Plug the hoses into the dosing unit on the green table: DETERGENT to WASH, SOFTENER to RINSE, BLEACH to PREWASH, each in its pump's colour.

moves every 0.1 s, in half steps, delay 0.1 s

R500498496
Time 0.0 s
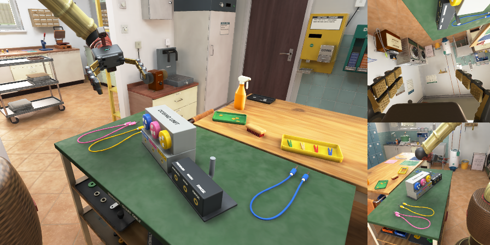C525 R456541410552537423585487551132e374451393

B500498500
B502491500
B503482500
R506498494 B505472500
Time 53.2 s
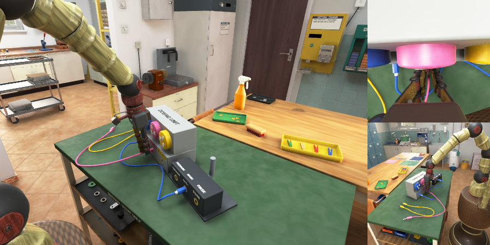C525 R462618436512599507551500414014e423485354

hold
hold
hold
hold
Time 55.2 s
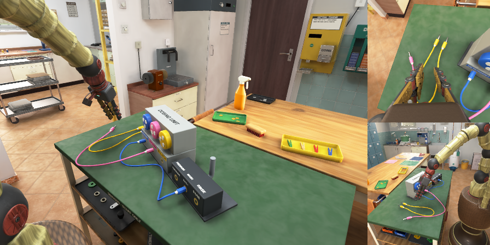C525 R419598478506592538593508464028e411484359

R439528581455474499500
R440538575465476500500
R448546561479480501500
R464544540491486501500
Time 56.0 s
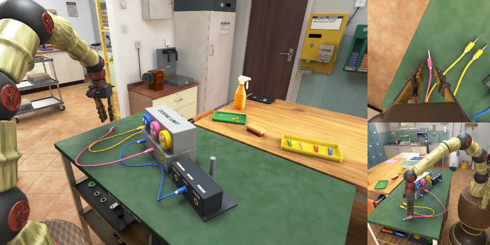C525 R404612497502599512598500481028e407500391

hold
hold
R502516496500498500500
R506536494
R508556493500496500500
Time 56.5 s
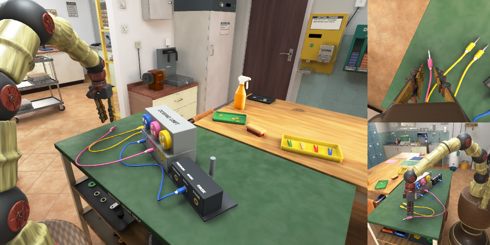C525 R405614497502599512598500482028e407502392

R507554496500496500500
R502546496
R501532497
R500520496
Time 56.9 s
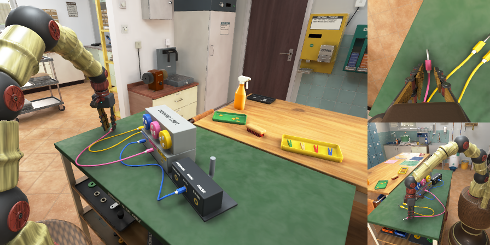C525 R406625496502599511599500484028e408505395

R500508496
R501502497
hold
hold
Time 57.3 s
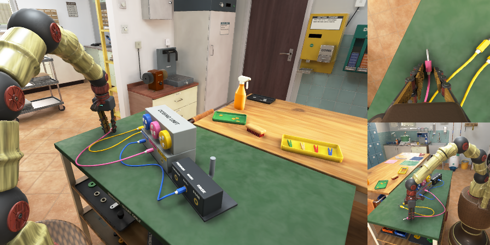C525 R406627496502599512599500484028e408506396

R498502497502498499472
R500500496
R500500496
hold
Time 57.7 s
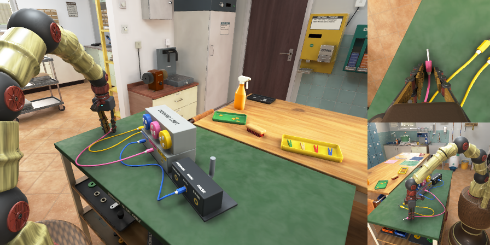C525 R406627496502599512599500484028e408505395

Re499524505
hold
hold
hold
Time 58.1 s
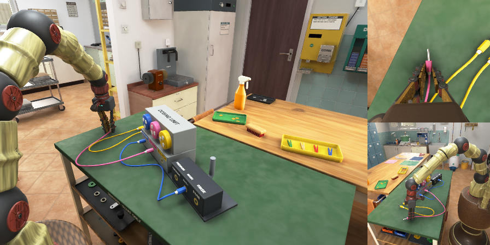C525 R405627496502599512599500484015e408506395

hold
R502472492500502500500
R504442484
R507404465504506500500
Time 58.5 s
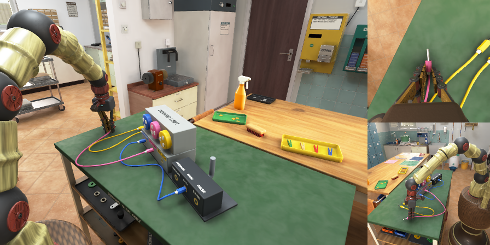C525 R406625496502599512599500484014e408504392

R512390442507510500500
R519388426513512499500
R525396417517512501500
R529410408523514500500
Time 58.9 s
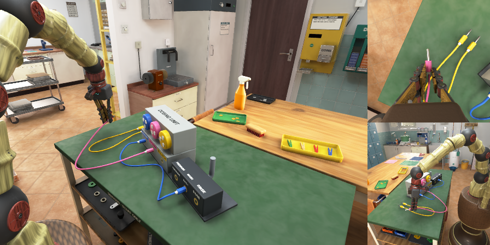C525 R409604484503598520597502478014e409489371

R531416404531514500500
R534428401535514500500
R536438400536514502500
R539448398537516499500
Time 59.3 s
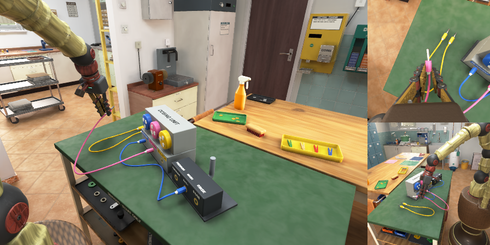C525 R415589466505591541595509470014e410480337

R542454396537516499500
R547460391534516498500
R551464386527518498500
R554472384517520497500
